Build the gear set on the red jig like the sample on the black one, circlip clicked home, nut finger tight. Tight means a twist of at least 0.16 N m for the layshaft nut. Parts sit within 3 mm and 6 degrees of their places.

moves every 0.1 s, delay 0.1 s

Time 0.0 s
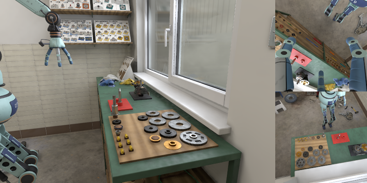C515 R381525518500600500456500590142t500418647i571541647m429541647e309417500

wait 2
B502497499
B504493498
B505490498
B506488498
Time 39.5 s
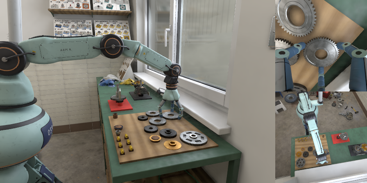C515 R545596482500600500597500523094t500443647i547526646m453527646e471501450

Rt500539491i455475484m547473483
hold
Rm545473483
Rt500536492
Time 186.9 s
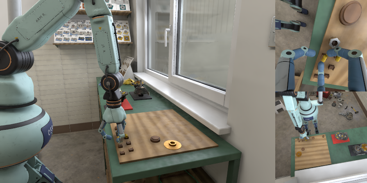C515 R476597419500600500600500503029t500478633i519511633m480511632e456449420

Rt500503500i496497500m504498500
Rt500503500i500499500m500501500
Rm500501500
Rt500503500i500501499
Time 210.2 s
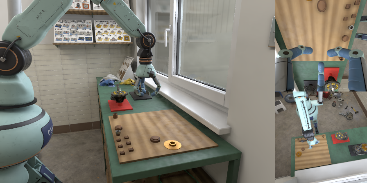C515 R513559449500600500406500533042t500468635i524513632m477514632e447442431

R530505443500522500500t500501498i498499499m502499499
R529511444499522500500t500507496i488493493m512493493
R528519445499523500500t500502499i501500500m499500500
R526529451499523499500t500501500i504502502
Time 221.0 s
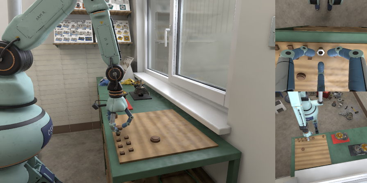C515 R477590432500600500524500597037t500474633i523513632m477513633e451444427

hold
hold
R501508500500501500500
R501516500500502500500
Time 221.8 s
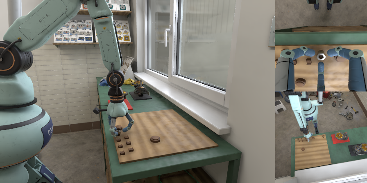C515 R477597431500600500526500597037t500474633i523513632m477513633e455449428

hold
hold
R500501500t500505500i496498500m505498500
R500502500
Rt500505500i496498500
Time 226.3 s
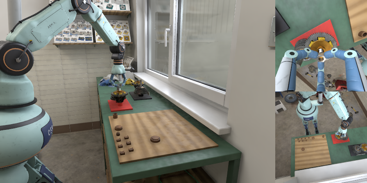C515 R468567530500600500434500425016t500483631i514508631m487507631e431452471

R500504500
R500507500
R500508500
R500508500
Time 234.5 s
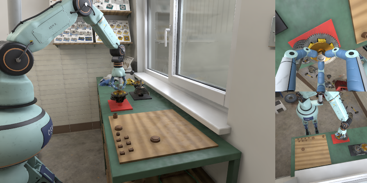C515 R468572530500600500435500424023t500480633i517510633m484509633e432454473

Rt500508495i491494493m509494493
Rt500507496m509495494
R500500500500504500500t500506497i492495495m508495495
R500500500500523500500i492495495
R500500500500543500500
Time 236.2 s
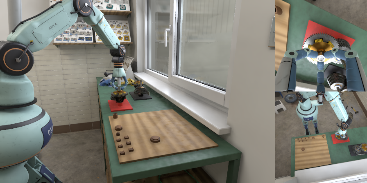C515 R468572531500600500508500600019t500482632i515509631m484507631e432455473

R499500500500555500500
R499500500500555500500
R499500500500555500500
R499500500500555500500
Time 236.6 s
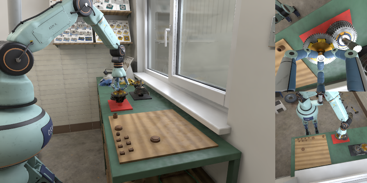C515 R469572531500600500579500561019t500482632i515509631m484508632e432455473

R499500500500554501500
R499500500500554501500
R499500500500556500500
R499500500500554500500
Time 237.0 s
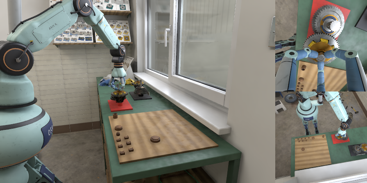C515 R468572530500600500598500482019t500483632i515509631m485508632e433455473

R499500501500554500500
R499500501500555500500
R500500501500555500500
R500500501500554500500
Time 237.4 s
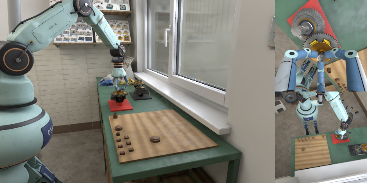C515 R468572530500600500553500415019t500483632i515509631m485508632e433455473

R500500501500554500500
R500500501500553500500
R500500501500540500500
R500500501500525500500
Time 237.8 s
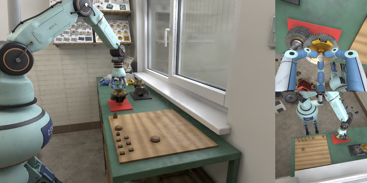C515 R468572530500600500478499402019t500483632i515509631m485508632e433455473

R500500500501511500500
hold
R500500501500500500500
hold
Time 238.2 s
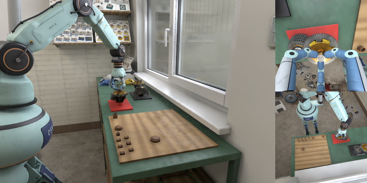C515 R468572530500600500463500407019t500483632i515509631m485508632e433455473

hold
R500499500t500505497i492493494m510496494
R500499500500496500500t500502499i497497498m504499498
R500499501500477500500t500499500i501501500m499500500
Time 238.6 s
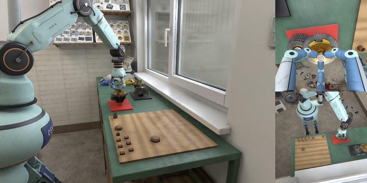C515 R468572530500600500464500407019t500482632i515509631m485508632e432455473

R500499501500457500500t500497500i503502500m497502500
R500499500500447500500t500495500i504502500m496502500
R500500500500445500500
R500500500500445500500m498502500
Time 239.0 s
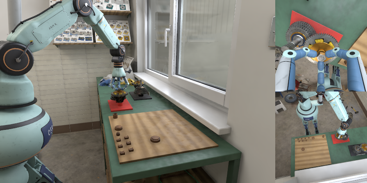C515 R468572531500600500527500404026t500479632i518510632m482510632e432455473

R500500500501446500500t500499500
R500500500501445500500i501501501m499501501
R500500499500446500500m499501501
R500500499500445499500
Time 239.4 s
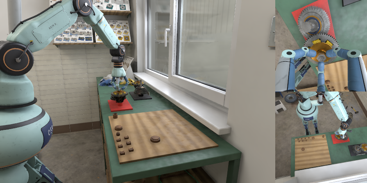C515 R468572531500600500589500455029t500477632i520511632m480511632e432454472

R500500500500446500500
R500500500500445500500
R500500500500446500500
R500500500500446500500
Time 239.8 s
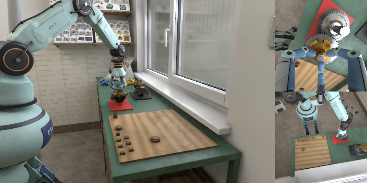C515 R468572530500600500593500536030t500477632i520512633m480512633e432454472

R500500500500445500500
R500500500500446500500
R500500500500446499500
R500500500500445499500
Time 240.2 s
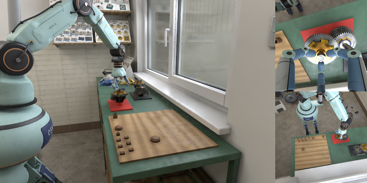C515 R468572530500600500528500596030t500477632i520512633m480512633e432454472

R500500500500445500500
R500500500500445500500
R500500500500445500500
R500500500500446500500
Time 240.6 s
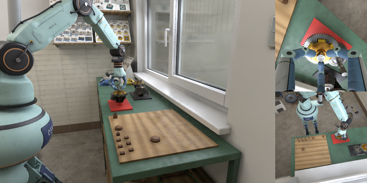C515 R468572530500600500448500585030t500477632i520512633m480512633e432454472

R500500500500445499500
R500500500500445499500
R500500500500445500500
R500500500500445500500
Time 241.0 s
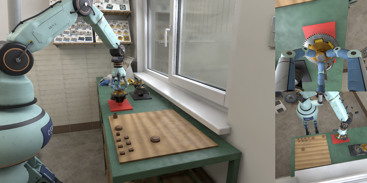C515 R468572530500600500402500518030t500477632i520512633m480512633e432454472

R500500500500448499500
R500500500500461499500
R500500500500476500500
R500500500500488500500
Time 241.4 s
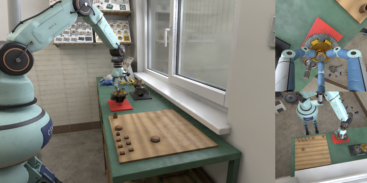C515 R468572530500600500407500463030t500477632i520512633m480512633e432454472

hold
hold
R500501500t500505501i496498500m504497500
hold
Ri496498500m504497500
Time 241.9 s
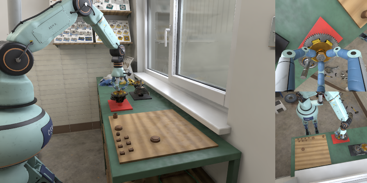C515 R468572530500600500410500457026t500479633i519511633m482510633e432454473

Rt500504500i496497500m505498500
Rt500501500i496497500m505498500
Rt500499500i498499500m501500500
Rt500503497i495497496m505497496
R500501500500504500500t500508495i490495493m510494493
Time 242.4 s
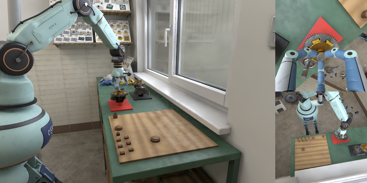C515 R468572530500600500410500457019t500481633i515509633m485508633e432454473

R500501500500523500500t500510493i487493490m513492490
R500500500500543500500t500509494
R500499500500552501500
R500499500500554501500t500508495
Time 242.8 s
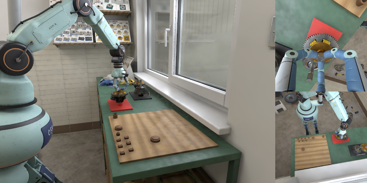C515 R468572531500600500400500500016t500483632i514508632m486508632e432455473

R500499500500555500500
R500499500500555500500
R500499500500555500500
R500499500500554500500
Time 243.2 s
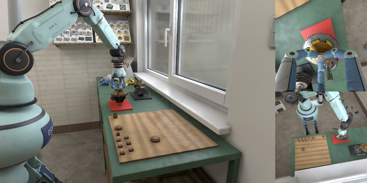C515 R468572531500600500433500574016t500483632i514508632m486508632e432455473

R500499500500554500500
R500499500500555501500
R499499500500555501500
R499499500500556500500
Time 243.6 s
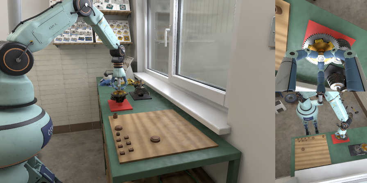C515 R468572531500600500498500600016t500483632i514508632m486508632e433455473

R499499500500554500500
R499499500500555500500
R500499500500555500500
R499499500500554500500
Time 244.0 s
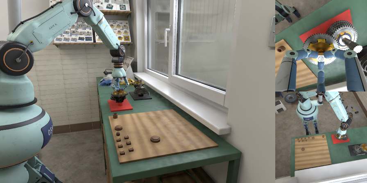C515 R468572530500600500580500560016t500483632i514508632m486508632e433455473

R499499500501554500500
R499499500501554500500
R499499500500555500500
R499499500500555500500
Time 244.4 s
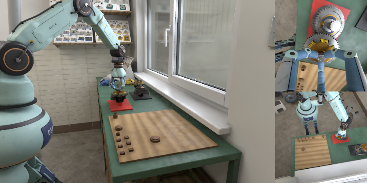C515 R468573530500600500600500493016t500483632i514508632m486508632e433455473

R499499501500554500500
R500499501500554500500
R500499501500555500500
R500499500500554500500
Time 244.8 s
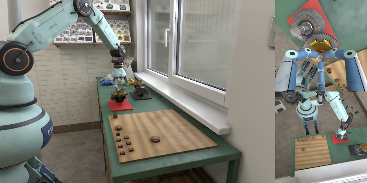C515 R468573530500600500561500421016t500483632i514508632m486508632e433455473

R500499500500555500500
R500499501500552500500
R500499501500539500500
R500499500500525500500t500508496m512491491
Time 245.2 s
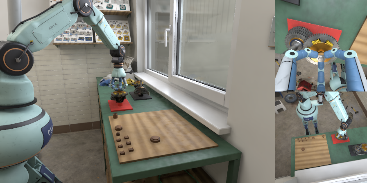C515 R468573530500600500486500401016t500483632i514508632m486508632e433455473

R500499500500512500500
hold
hold
Rt500506497i491495494m509494493
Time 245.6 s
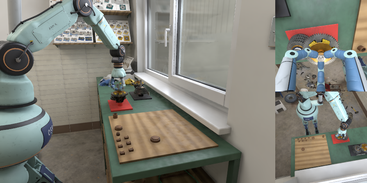C515 R468573530500600500463500407016t500483632i514508632m486507632e433455473

R500498501500496500500t500502499i497498498m503498498
R500498501500477500500t500499500i501500500m499500500
R500499500500456500500t500497500i503501500m498501500
R500499500500447499500t500495499i504502499m496502499
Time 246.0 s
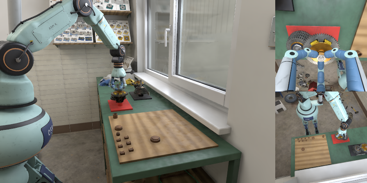C515 R468572531500600500497500400021t500482633i516510633m484508633e433455473

R500500500500446499500t500494500i505502500m495504500
R500500500500446500500i504502500m496504500
R500500500500445500500t500498500
R500500500500445500500i501500500m500501500
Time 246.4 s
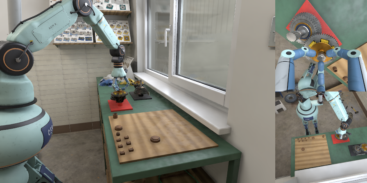C515 R468572531500600500572500430032t500476632i521512632m479512633e432454472

R500500500500446500500
R500500500500445500500i499500500
R500500499500445500500
R500500499500446500500
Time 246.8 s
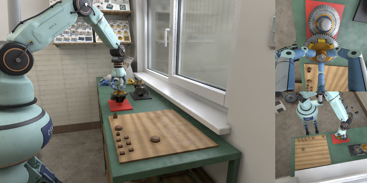C515 R468572531500600500600500505031t500476632i520512632m480512633e432454472

R500500500500445499500
R500500500500446499500
R500500500500446500500
R500500500500445500500
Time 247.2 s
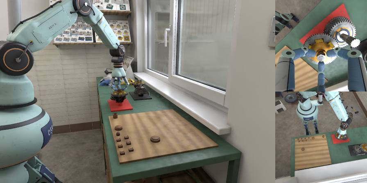C515 R468572530500600500563500577031t500476632i520512632m480512633e432454472

R500500500500446500500
R500500500499445500500
R500500500500445499500
R500500501500446499500
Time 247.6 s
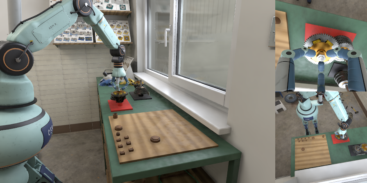C515 R468572530500600500486500599031t500476632i520512632m480512633e432454472

R500499500500445500500
R500500500500446500500
R500500500500446500500
R500500500500446500500
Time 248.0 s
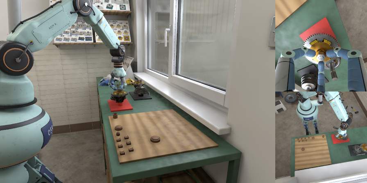C515 R468572531500600500424500565031t500476632i520512632m480512633e432454472

R500500500500445499500
R500500500500446499500
R500500500500445500500
R500500500500446500500
